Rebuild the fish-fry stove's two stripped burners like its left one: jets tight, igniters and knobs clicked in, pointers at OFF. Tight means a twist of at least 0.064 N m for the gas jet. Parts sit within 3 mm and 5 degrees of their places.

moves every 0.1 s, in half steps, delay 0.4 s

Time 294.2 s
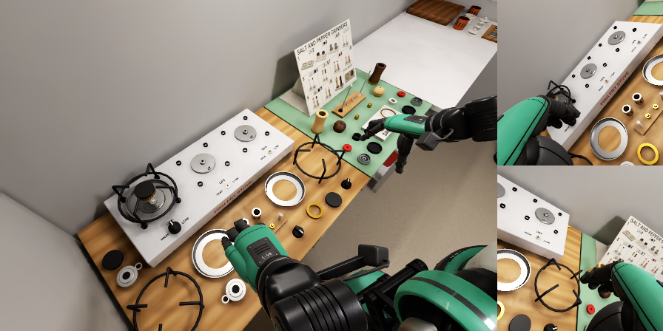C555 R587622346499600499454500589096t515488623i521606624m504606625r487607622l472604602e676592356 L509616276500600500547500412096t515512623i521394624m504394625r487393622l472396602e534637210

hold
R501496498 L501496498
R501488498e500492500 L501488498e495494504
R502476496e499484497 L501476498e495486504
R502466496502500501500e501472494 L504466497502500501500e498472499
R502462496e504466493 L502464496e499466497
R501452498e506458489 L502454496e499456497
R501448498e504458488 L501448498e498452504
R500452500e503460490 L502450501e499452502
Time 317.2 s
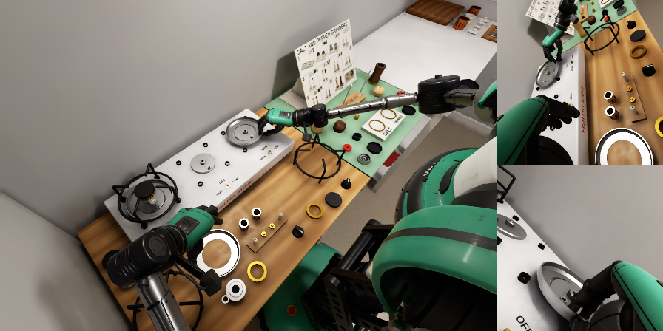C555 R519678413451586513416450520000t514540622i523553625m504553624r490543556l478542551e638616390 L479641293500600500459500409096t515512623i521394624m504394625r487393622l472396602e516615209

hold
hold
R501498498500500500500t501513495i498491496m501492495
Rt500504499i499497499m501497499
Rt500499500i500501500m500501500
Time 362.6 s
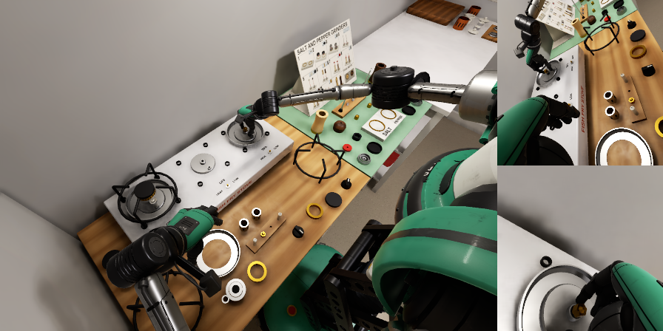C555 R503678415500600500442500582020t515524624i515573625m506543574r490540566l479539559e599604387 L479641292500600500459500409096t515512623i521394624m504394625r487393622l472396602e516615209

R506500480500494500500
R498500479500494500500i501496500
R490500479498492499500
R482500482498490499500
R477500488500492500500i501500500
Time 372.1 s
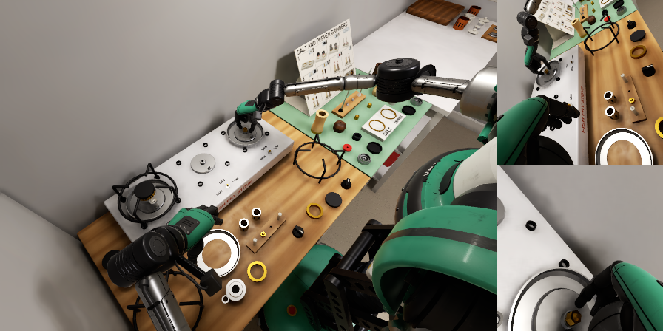C555 R501678418501600500413500549015t515525625i515566626m506543574r490540566l479539559e600601389 L479641293500600500459500409096t515512623i521394624m504394625r487393622l472396602e516615209

R500500500500508500500t500506500i501497500
R500500500500520500500i500499499
R501500498500540500500t500507498i501491497
R501500498500550500500t502517493i503480492m500500497r500500498l500500498
R500500500501550498500t504527488i506470487r500500497l501500497
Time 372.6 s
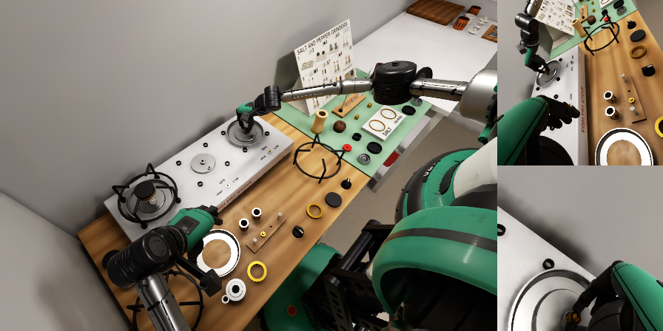C555 R501678418500600500431500572004t515533625i516560626m506543574r490540566l479539559e598602387 L479641293500600500459500409096t515512623i521394624m504394625r487393622l472396602e516615209

R500500500501550498500t505529487i506469485m500500497
R501498498500550500500m500500497r500500497l501501497
R501500498500550500500i506471486m500500497r500500497
R501500498501546498500t508529487m500500497l501500498
R503498499501528498500m500500497r500500497l500500498
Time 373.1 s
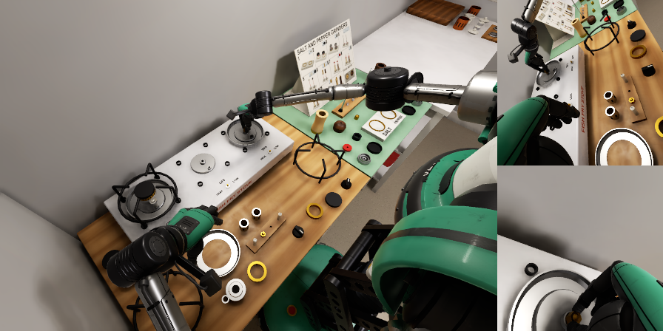C555 R501678418500600500463500593001t513534624i516558626m506543572r490540564l479539557e592603382 L479641293500600500459500409096t515512623i521394624m504394625r487393622l472396602e516615209

hold
R503500499500502500500t510529487m500500497r500501497l500500498
hold
Rt511529487m500500497l500501498
Rt509522491i504478490l500501499
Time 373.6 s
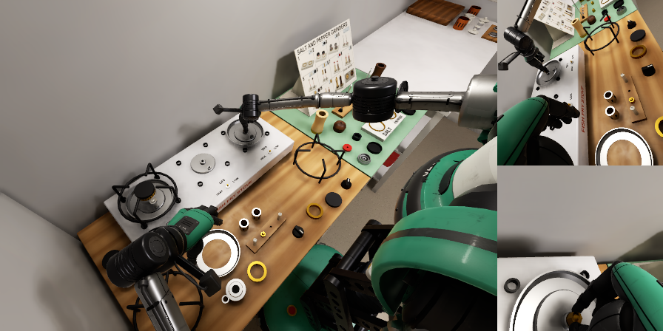C555 R501679417501600500498500600001t511535624i516558626m507544567r490540560l479540554e580601370 L479641292500600500459500409096t515512623i521394624m504394625r487393622l472396602e516615209

Rt503508498i501492498m500500501l500500501
Rt499500500i500501500r500500501
R504500497t499499500
R504500497498498499500t500498500i500501500
R503500499498484499500i500501500
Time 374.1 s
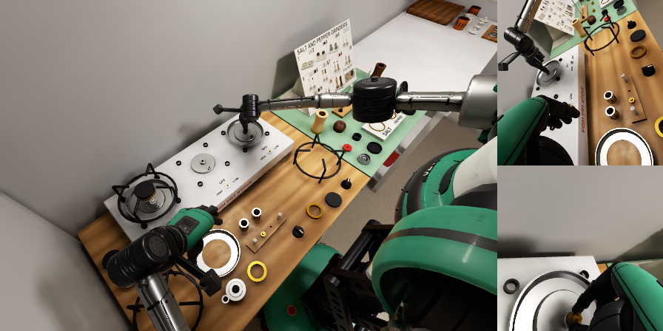C555 R501679418501600500499500600002t511534624i516558626m507544564r490541557l478540552e579601369 L479641293500600500459500409096t515512623i521394624m504394625r487393622l472396602e516615209

R502500501500468500500t501495500i499505499m500500501r500499501l500500501e541504548
R502500501500450500500t503495500i499507499m500500502r500499503l500499503
R502500501498440499500t503496500i499507499r500498503l500499504
R502500501498436499500t503498500i499503500m500500502r500500505
R500500500499434502500m500500502l500501503
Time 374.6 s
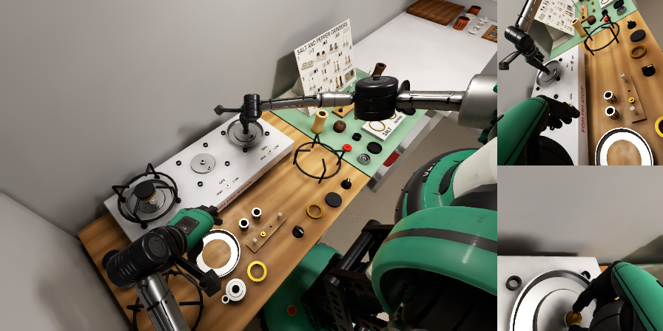C555 R501678417501600500491500600006t510532624i516561626m507544566r490541558l478540553e581602372 L479641292500600500459500409096t515512623i521394624m504394625r487393622l472396602e516615209

R500500500499434502500i500499500m500500502r500501503l501500502e542492535
R500498500500436500500t501500500m500500502
R499498502500436500500m500500502r500500502l501500501
R500498500497434501500i500499500m500500502l500500501
R500498500497434501500m499500502
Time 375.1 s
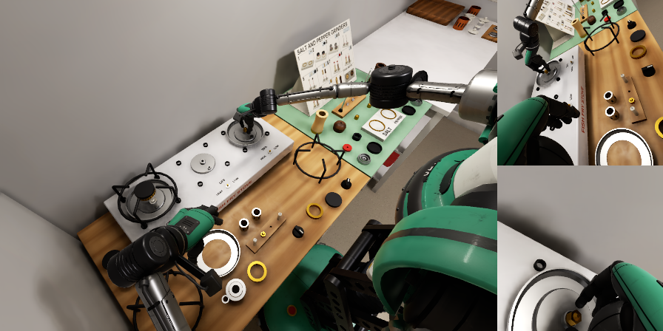C555 R501678418501600500434500576013t514527624i515568625m507543569r491540564l478539558e597602386 L479641293500600500459500409096t515512623i521394624m504394625r487393622l472396602e516615209

R501498503499438502500m499500502
R499498502499448502500m500500502
R499498502499462502500m500500502
R500500500500478500500
hold
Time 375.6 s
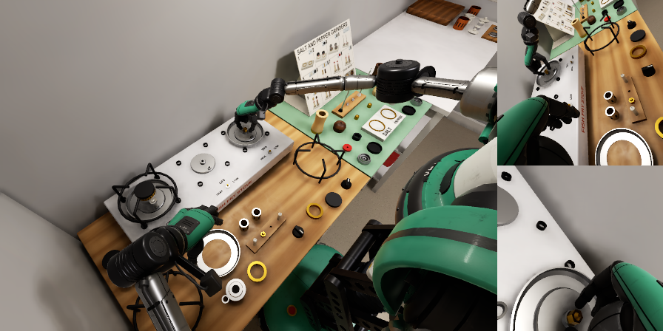C555 R502678418501600500403501526013t515527624i515567625m506543572r491540566l479539560e600602388 L479641293500600500459500409096t515512623i521394624m504394625r487393622l472396602e516615209

hold
hold
Rt500504500i500495500
hold
Ri500495500
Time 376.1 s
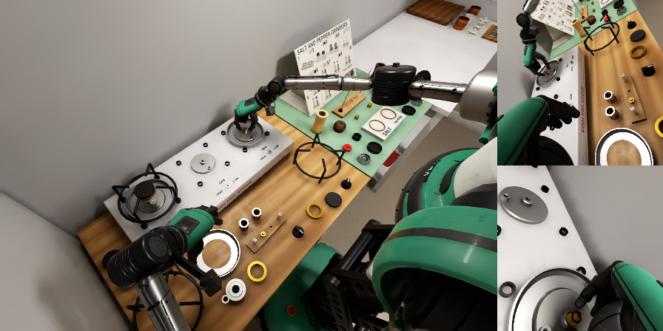C555 R502678418501600500400501508013t515527624i515567625m506543573r491540566l479539560e597603386 L479641292500600500459500409096t515512623i521394624m504394625r487393622l472396602e516615209

Rt500503500i500494500
Rt500503500i501495500
Rt500503500i501494500m500500501
Rt500504500i500499499
Rt500505499i501492498
Rt502516495i503482493m500500497r500500498l500500498
